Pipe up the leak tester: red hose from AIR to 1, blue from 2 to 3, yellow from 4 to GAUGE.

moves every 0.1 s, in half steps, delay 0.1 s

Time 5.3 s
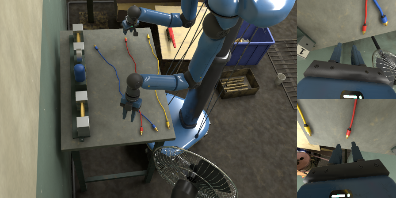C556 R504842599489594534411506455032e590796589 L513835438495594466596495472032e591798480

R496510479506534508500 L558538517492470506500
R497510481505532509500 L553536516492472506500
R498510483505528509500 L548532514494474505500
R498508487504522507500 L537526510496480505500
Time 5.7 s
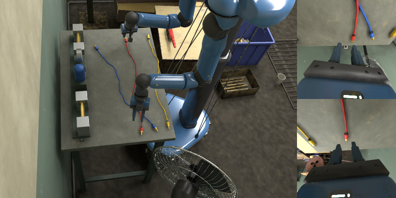C556 R504844595492591540403501478032e586797589 L525843442499591459600499494032e603797483

R498506492504516503500 L526518507496486502500
R499504494 L515510503498492501500
R499502498500502500500 L505504502
hold
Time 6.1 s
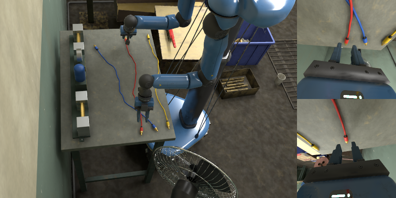C556 R503845593494590542401500485032e584797589 L529846443500591458600500501032e607796483

hold
hold
R500514504 L500514491
R498530510500502500500 L500530482
R498542514 L500542478
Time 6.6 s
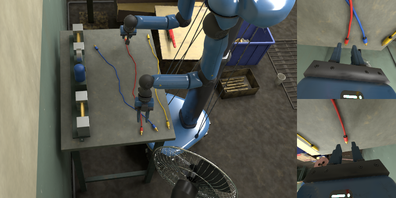C556 R503848594494591542401500485032e584797589 L529848441500591458600500500032e606796484

R497546517498502501500 L500544478500502500500
R498540519 L501540479
R498530514 L501532484
R498520510 L502522490
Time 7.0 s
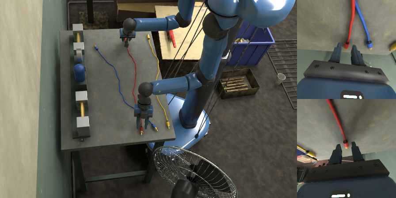C556 R503857598495591541401500487032e584797589 L529857437500591458600500500032e605797484

R500512504 L500512496
R499504503 L499504498
hold
R500500500
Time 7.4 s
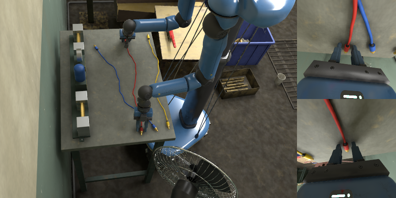C556 R503859599494591541401500487032e584797588 L529860436500591458600500500032e604797484

hold
L502500499
L502500495499500498500
L503502489
hold
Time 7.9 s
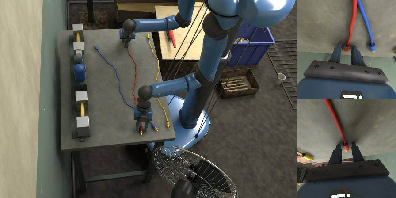C556 R503859599494591541401500487032e584797588 L529859435500591458600499499032e604797484

hold
hold
R499498498500500500468 L501502497500502500468
hold
R500500500
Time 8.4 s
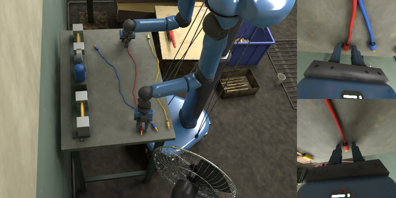C556 R503859599494591541401500487032e584797588 L529860435500591458600500499032e604797485

hold
hold
hold
hold
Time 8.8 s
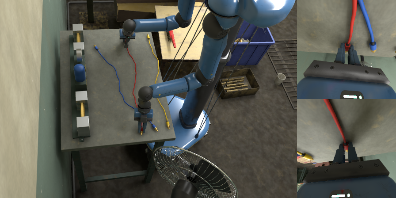C556 R503859599494591541401500487015e584797588 L529860434499591458600500499015e604797485

hold
R500486496500498500500 L499492498
R497464490500496500500 L496476497499504498500
R493450477500488500500 L490462498500514500500
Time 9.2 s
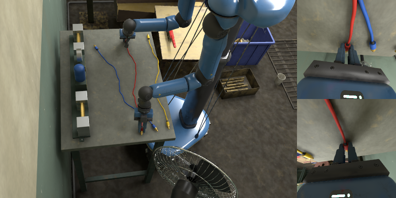C556 R502856598493591541401500485014e585797589 L529857434500591458600499497015e604797485

R487448462502476499500 L485460497500524500500
R481452449502466499500 L479462495500530500500
R479462441500464500500 L473464491500532500500
R476470436498464501500 L468468490500530500500
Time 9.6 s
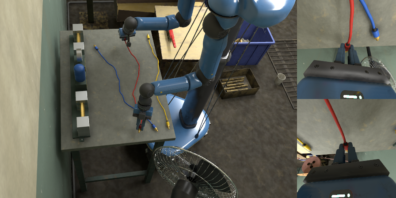C556 R499845587484590540407500463014e583797590 L524849433491591459597499476015e605797485

R474476432500464500500 L463472490500530500500
R474480432499464498500 L461476490500532500500
R474484432499464498500 L461480489501532502500
R473488430500466500500 L459484490501530502500
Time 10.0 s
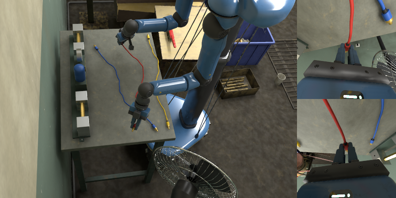C556 R493841572475591534421500439014e579798589 L516844431481591462589500454015e600797484

R474492428500464500500 L459486490500530500500
R474492428498464501500 L459490490500532500500
R473494429498464501500 L456492489500532500500
R473496429500464500500 L456492489500530500500
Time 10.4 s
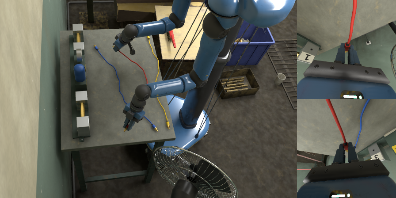C556 R487839557466590526440500420014e573798585 L506841428473591468575500434015e594798481

R471498430500464500500 L457494491500530500500
R472500431499464498500 L457498491501532502500
R471500430497464499500 L457500491501532502500
R471502430498464501500 L458500492500530500500
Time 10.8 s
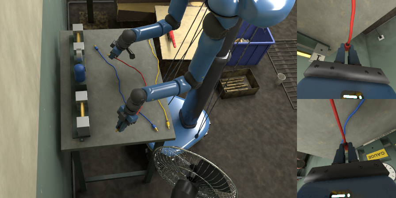C556 R482839543461591517461501408014e568797582 L498841426466591475560500420015e589798479

R471504430500464500500 L458502492500530500500
R468506433500464500500 L458506492500532500500
R467508431500464500500 L458508492500532500500
R467510436500466500500 L461508493500530500500
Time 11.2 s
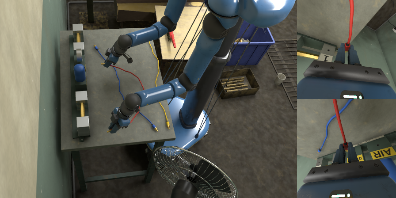C556 R474841526458591505491501400014e559795574 L487842424461591485536500407015e579796473

R466510441498468501500 L463508494500528500500
R467512452498472501500 L469510496500524500500
R470512464499478498500 L474508498500520500500
R477512476499484498500 L479506499501514502500
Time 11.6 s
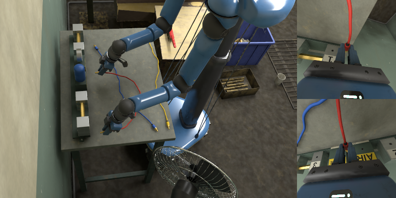C556 R466844514459591495512501401014e552793568 L480844423459591492518500402015e573795469

R481510485 L484506499
R489506492 L490506498500502500500
R495502496 L496504500
hold
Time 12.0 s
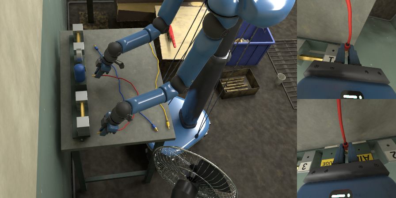C556 R464846512459591494516500401014e550792566 L477846423458591494515500401015e571794468

R500498500
hold
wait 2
R496506484 L490506516
R492512466 L479512533
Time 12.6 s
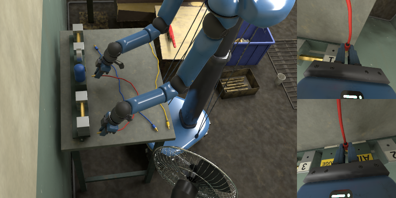C556 R463846511459591494516500401014e549791565 L477846424458591494515500401015e570794468

R487516457 L472516541499498503500
R484516456 L469516541
R486512464 L473512532499500503500
R486506478499500498500 L478504518
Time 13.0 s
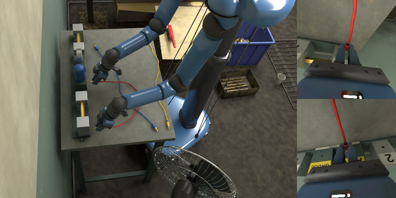C556 R460849502459591494516501401014e543787558 L470850432457590493516500401015e568794470

R487502488 L484502508
R487498496 L487500502
R488498499 L487498497
R488498499 L487498497
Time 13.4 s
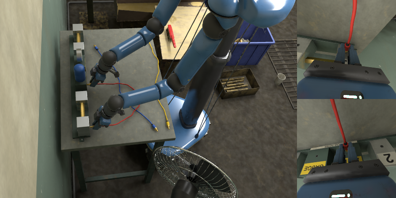C556 R457850500460591494516500401014e540785556 L467850433457590493516500401015e566793469

R491498500 L493498499
hold
hold
R483498497 L485498497
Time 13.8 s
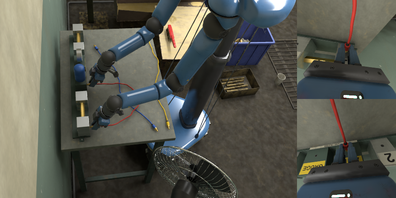C556 R457850500460592494516500401014e540785556 L466850433457590493516500401015e565793469

R469498496 L473498496
R461500495 L463500494
R456500493 L458500492
R446500492 L451500491
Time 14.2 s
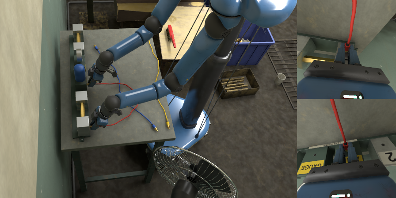C556 R455850500462592494516501401014e535781553 L465850433459591493516500401015e560791467

R441502490 L444502491
R448502491 L445502490
R451502491 L450502490
R465500493 L467500492
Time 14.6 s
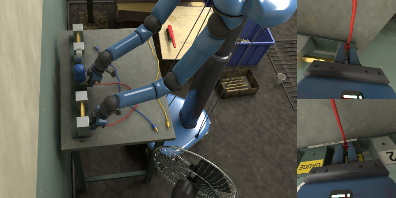C556 R454850500463593495516501401014e533779552 L464850433460591494516500401015e558790466

R483500497 L482500496
R496500500 L495500498
R505498502 L503498501
R505498502 L503498501
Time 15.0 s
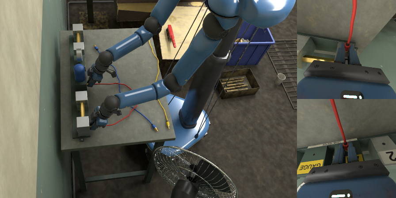C556 R454850500460592494516500401014e538784555 L464850433458590493515500401015e563792468

L501498502
hold
hold
L504498503500500500510
